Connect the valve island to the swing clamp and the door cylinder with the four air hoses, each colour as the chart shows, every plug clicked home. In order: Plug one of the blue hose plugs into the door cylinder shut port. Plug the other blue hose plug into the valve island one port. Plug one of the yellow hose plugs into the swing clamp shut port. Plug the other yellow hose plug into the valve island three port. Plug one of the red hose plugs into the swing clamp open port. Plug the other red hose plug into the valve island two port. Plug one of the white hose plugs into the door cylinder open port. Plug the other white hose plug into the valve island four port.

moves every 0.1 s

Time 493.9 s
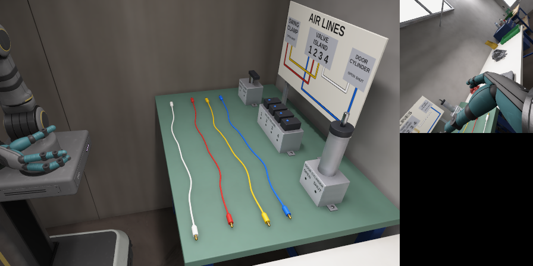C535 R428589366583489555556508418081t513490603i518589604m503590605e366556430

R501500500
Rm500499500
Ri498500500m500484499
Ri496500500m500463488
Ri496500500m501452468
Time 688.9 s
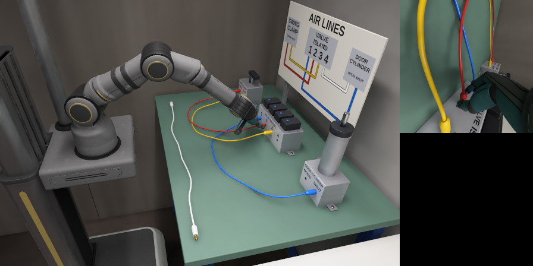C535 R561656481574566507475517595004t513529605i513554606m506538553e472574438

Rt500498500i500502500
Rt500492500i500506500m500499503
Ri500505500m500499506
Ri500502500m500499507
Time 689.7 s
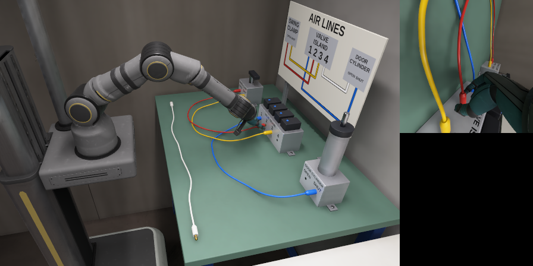C535 R561656481576565508475517595014t512521605i513558605m505536561e472573437

R493500498502501492500m500500501
R490501498502501491500
R488501499502500491500
R488501499502500492500
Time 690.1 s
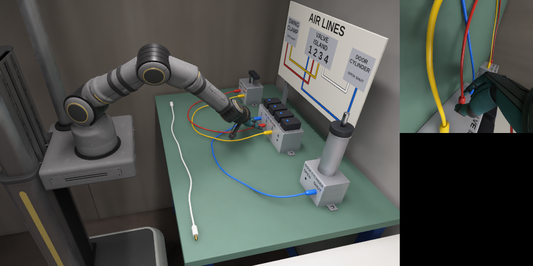C535 R558656481582556509478517596013t512521605i512558605m505536562e471573429

R489501499501500493500
R492500499501500495500e498503483
hold
hold
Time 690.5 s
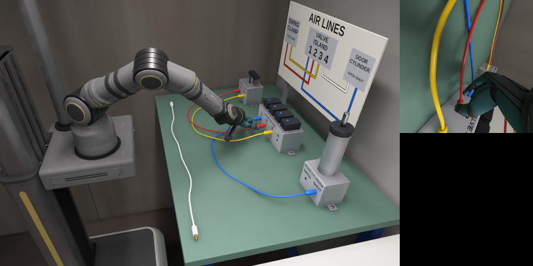C535 R555656480585551509479518596013t512521605i512558605m505536562e470573423

hold
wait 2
R501500499500500499500t500503500i500497500
R501501499t501505499i501495499
Rt501511497i502489497m500500498
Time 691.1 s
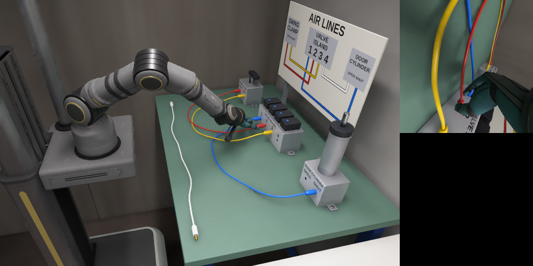C535 R555656480586551509479518596010t513523605i513556605m505536562e471574423

Rt500504500i500495500m500500501
Rt500502501m500500501
Rt499500501i499500501
Rt500503500i501496500
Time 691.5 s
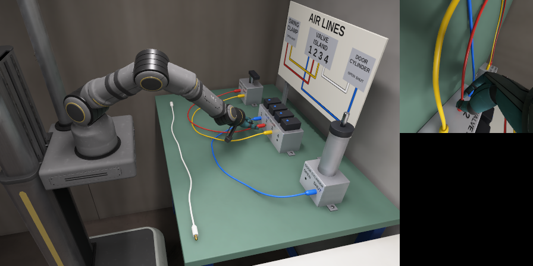C535 R556656480586551509479518596003t513528605i513550605m505536563e471574423

Rt500505500
Ri500496500
Rt500504500i500496500
Rt499505500i500496500
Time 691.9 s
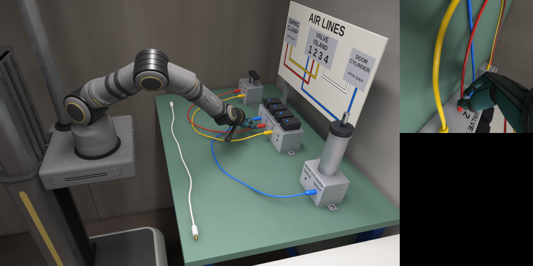C535 R555656480586551509479518596000t513531605i513547606m505536563e471574423

Rt500506500i501495500
Rt500507500i501494499
Rt500509499i501493498
R502500500t500511497i501491497m500500499
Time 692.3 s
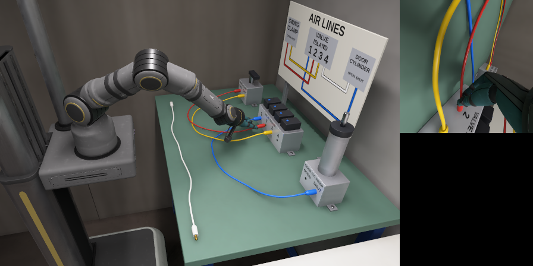C535 R555656480586551509479518596000t513533606i513547607m505536563e471574423

Rt501515495i502486495m500500498
R502499501t501515495i503484494m500500497
Rt501516495i503483494
R503498501t501517494m500500497
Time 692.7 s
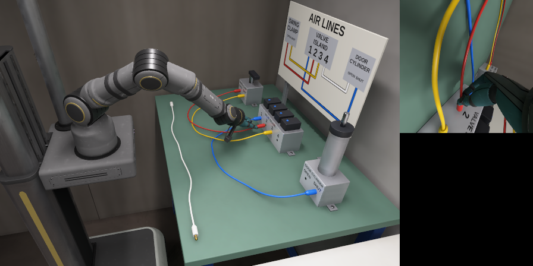C535 R555656480586551509479518596000t514534606i515547607m505536560e471574423

R503498502t501519494i502481493
R504498501i502481492m500500497
R505498501t501521493i503480492
R506499500t501522492i503479491m500500498
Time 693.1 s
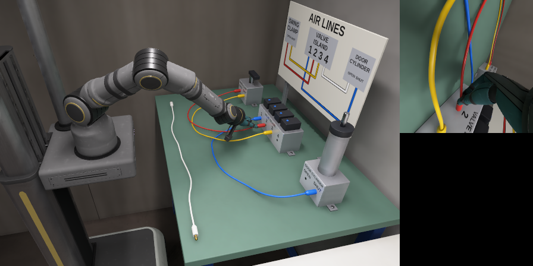C535 R555655481586551509479518596000t513534606i514547606m505537557e471573423

R506499500t501523491i503477490m500501498
R506500500t502524491i504476490
Rt502525490i504475489m500501498
Rt502526489i504474488
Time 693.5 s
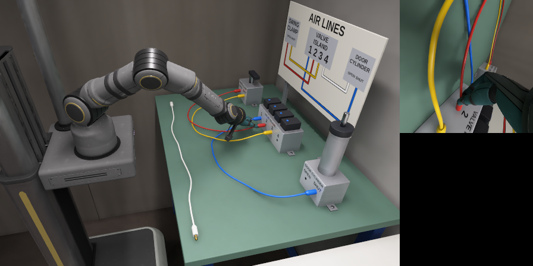C535 R556655481586551509479518596000t513534606i515546606m505538555e471573423

Rt502527489i504474488
Rt502528488i504473487m500500499
hold
R506500500t503530487i505471485
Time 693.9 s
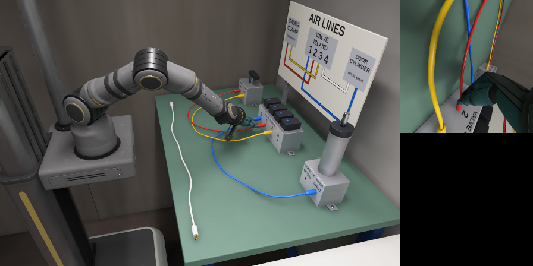C535 R556655481586551509479518596000t513534606i514546606m505538554e471573423

R507499500t503531486i506470484
R509499500t503532485i506469483m500500501
R510499500t503533484i506468482
R511500500t503531486i506470484
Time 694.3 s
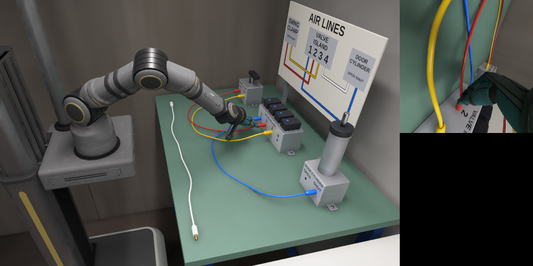C535 R556655481586551509479518596000t513534606i514547606m505538554e471574424

R512500500t502526489i504474488m500499501
R511501501t501520493i503479492m500499502
R510499500t501516495i503483494
R510500500t500513496i501487495m500500503
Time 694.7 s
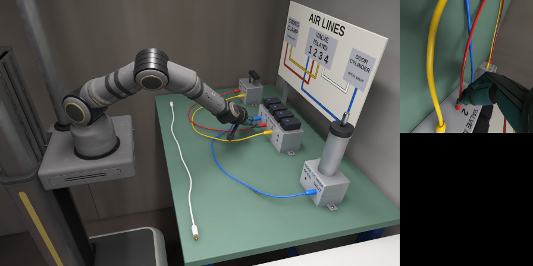C535 R558654481586551510479518596000t516533606i519546607m505537556e471574424

hold
Rm500500502
R509500500
Rm500500501
hold
R509499500m500500501
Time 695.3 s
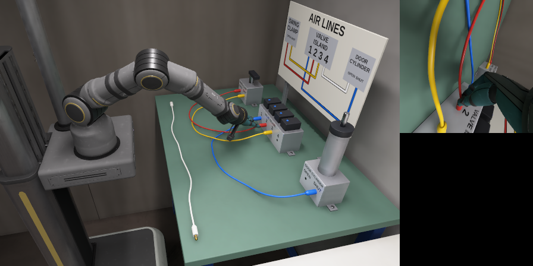C535 R557655481585551509479518596000t512533606i514546606m505537559e471574424

R506499500
R503499500t501513496i502489496
R501499500t501505498i501496498m500500501
R499499500t501492499i500508500m500500502
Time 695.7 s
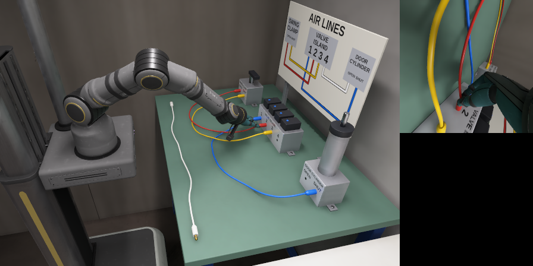C535 R557655481586551509479518596000t512532606i514545606m505537560e471574424

Rt500486498i498514499m500500503
Rt500485498i498516498
R500500499t500489499
Rt500496500i500505500
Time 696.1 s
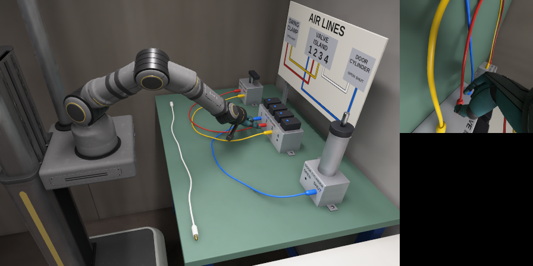C535 R557655481586551509479518596017t513518604i513560604m505537562e471574424

hold
R498498499i500499501
R493491497
R487484493501501500500
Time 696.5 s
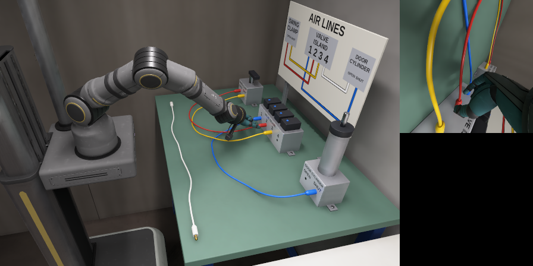C535 R555653480586551509479518596017t513519605i513561606m505537562e470573423

R479478485501504500500
R472476477502508500500
R467478467502513501500
R464481460503517501500
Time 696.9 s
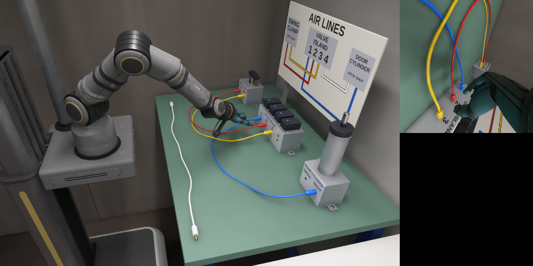C535 R545645471586551501490515598017t513519605i513560606m505537562e461562421

R465485455504521501500
R468488453504522501500
R473492453504523501500
R478494454504523502500
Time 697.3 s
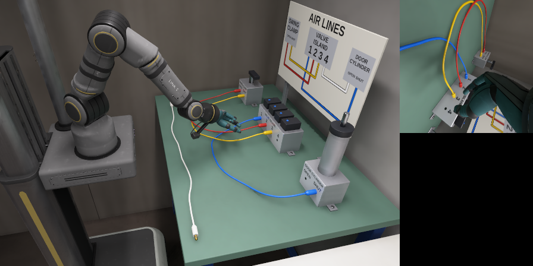C535 R534641454583552481516510598017t513519605i513560606m505537562e447551424

R484496455504523502500
R489497456504523502500
R493499456504523501500
R494500455504523501500
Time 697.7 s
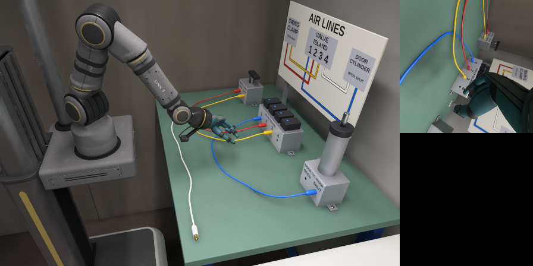C535 R530641438574555462543505590017t513519605i513560606m505537562e441547427

R494501455503523501500
R493501454503523501500
R490502454504523501500
R488503452504522501500
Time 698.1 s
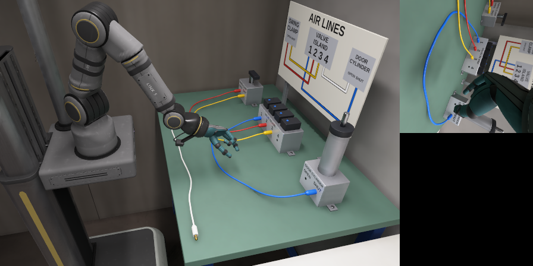C535 R526641421560558445566502575017t513519605i513560606m505537562e439546427

R486505451504522502500
R483506450504523502500
R481507448504523502500
R479509447504523501500
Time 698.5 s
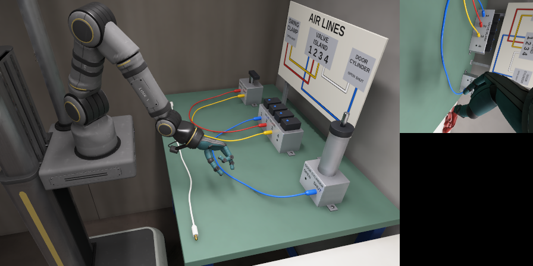C535 R520644402542563434584500554017t513519605i513560606m505537562e438546426

R477511446503522501500e501503487
R475514446503521501500
R470516449503520501500
R467519455503518501500
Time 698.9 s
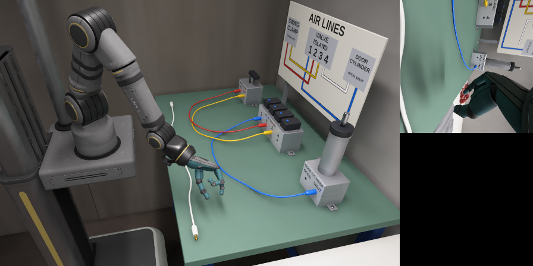C535 R510649383524566429595499531017t513519605i513560606m505537562e439547421

R465520466503516501500
R467521476502512501500
R474520486501507501500
R481517492
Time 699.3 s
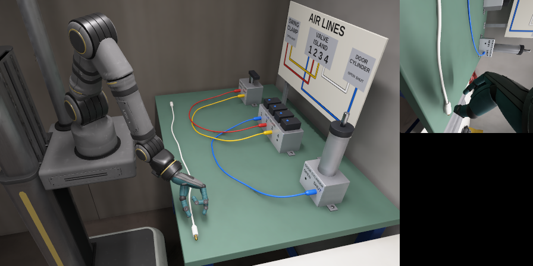C535 R498656375514568428598500518017t513519605i513560606m505537562e440550416

R490510497
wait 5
R501500500
hold
R501501500
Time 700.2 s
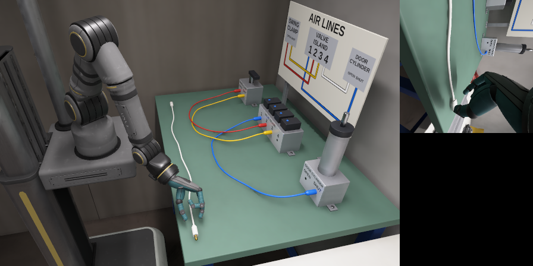C535 R497658375513568428598500518017t513519605i513560606m505537562e441551414

hold
hold
hold
R501502494
R502505489500501500500
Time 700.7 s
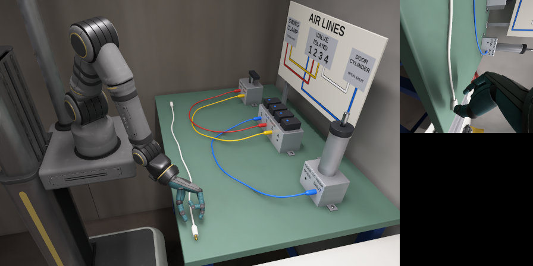C535 R497659374513568428598500518017t513519605i513560606m505537562e441551414

R503509485
R503511485
R502512488
R501510492
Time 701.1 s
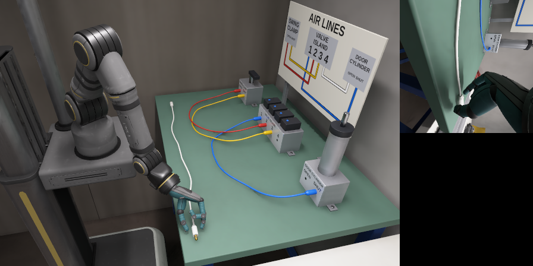C535 R497663369513568428599500517017t513519605i513560606m505537562e444554410

R501506496
hold
hold
Rt501504500i500496500
Rt500506500i500494500
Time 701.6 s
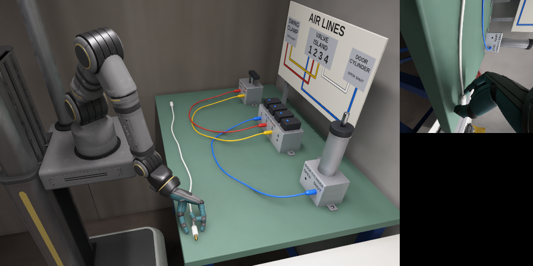C535 R498664368513568428599500517016t512520605i512559606m505537562e445556408

hold
Rt501506500i501493500
Rt501505500i501493500
Rt501505500i501492500
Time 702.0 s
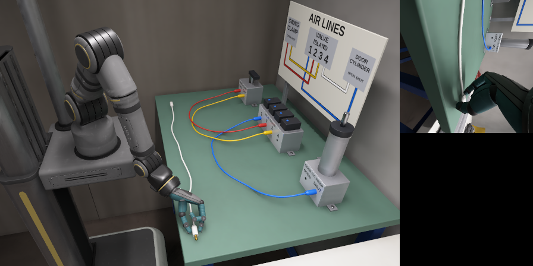C535 R498664368513568428599500517006t512526605i513554606m505537562e445556408

Rt501505500i501492500
Ri501492499
Rt501505498i502492497m500500499
Rt501510496i502488495m500500497
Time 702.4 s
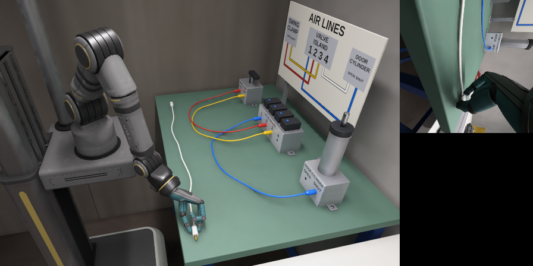C535 R498664368513568427599500517004t512527605i513551606m505537562e445556408

Rt502514495i503485494
Rm500500497
Rt501513496m500500497
hold
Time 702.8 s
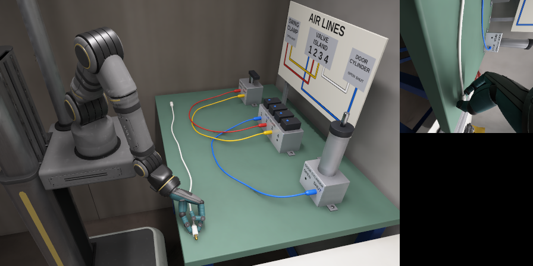C535 R498663368513568427599499517003t513528604i514550606m505537558e445556408

Rm500500497
hold
R500500501t502515495i503484494m500500497
R501494501t502518493i503480492
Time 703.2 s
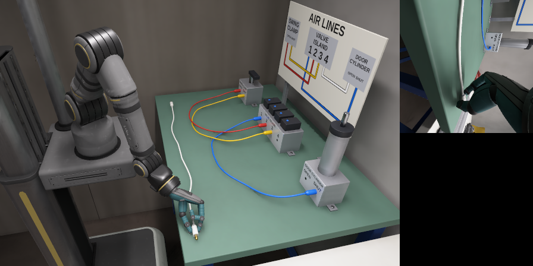C535 R498663368513568427599499517002t513529604i515550606m505537555e445555408

R503487503500499500500t503519493m500500498
R509477505501496499500i501480491m500501498
R516472509502492498500t502513495i500485494
R526471515503487497500t502509497i499490496
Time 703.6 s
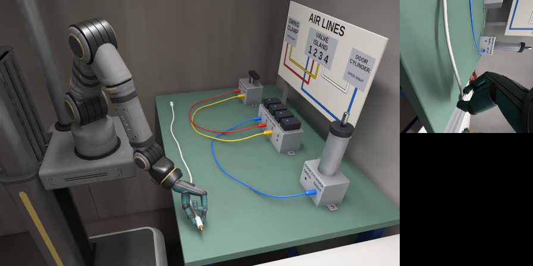C535 R501656370518569430597498523003t512528604i515550606m505538553e441551412

R534474520503483496500m500500499
R538480522502480495500t503510497e493498497
R539487522501478495500t503512496i502489496
R537492521500478495500t503514496i502487496
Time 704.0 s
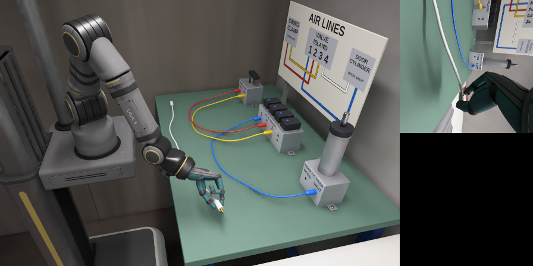C535 R515649378538569438589492546003t514528604i514550606m505538552e438550413

R535495520498478496500t502516495i502485495
R533497518497478496500t502517494i503483494
R532499517495478496500t502518493i504481492
R530501516494479497500t502519492i503480491
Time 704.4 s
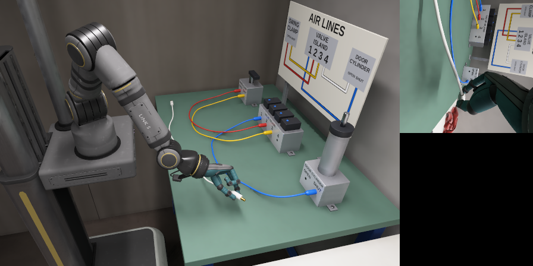C535 R528648385557564448573491568001t513530604i524548606m505538552e441553408

R528501515492479498500t502519493i498479491
R527501514491480499500t502510496i494491496
R526502514490480500500t503504499i498494497
R526503513489480501500t505503500i500495498
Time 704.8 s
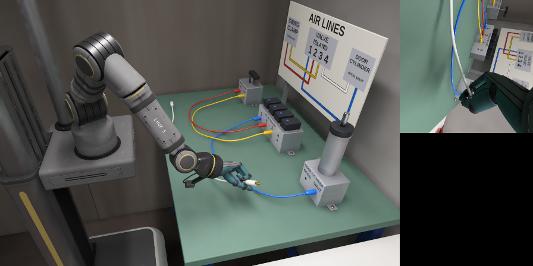C535 R538648391569558457554499584000t508538601i515540603m505538552e445558405

R525503512489481501500t505502500i500496499
R524503511488482502500t505501501i500499500
R523503511487482503500i500498499
R523503511487482504500t505503500i500497499
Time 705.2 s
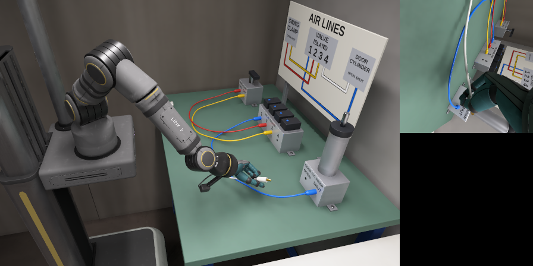C535 R546649395577554465533514593000t508536603i515541604m505538552e451562404

R523503511487483505500
R523504510487484506500
R523504510486484507500t505504499i501495499
R523504510486484507500
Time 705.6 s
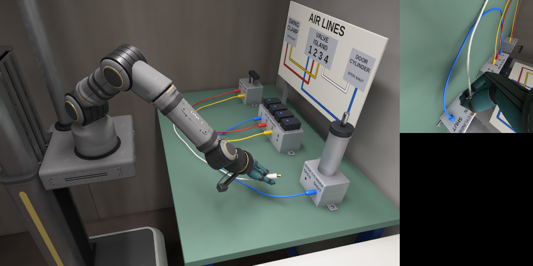C535 R555651399579554472511531594000t508536603i515541604m505538552e458566408

R524504510486484508500i501495498
R524504510487485508500t505505499
R523505510487486508500i500495498
R521506509488489508500
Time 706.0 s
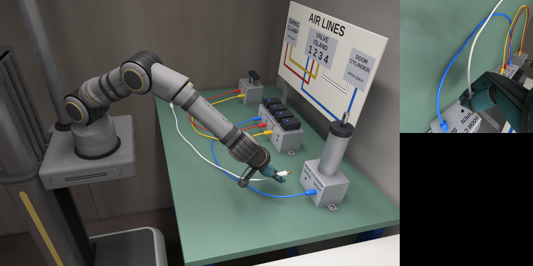C535 R563653403578558478490546588000t508536603i514540604m505538552e466571414

R520506507490491507500
R519506506
R517505505497497502500
R511503503i501495498
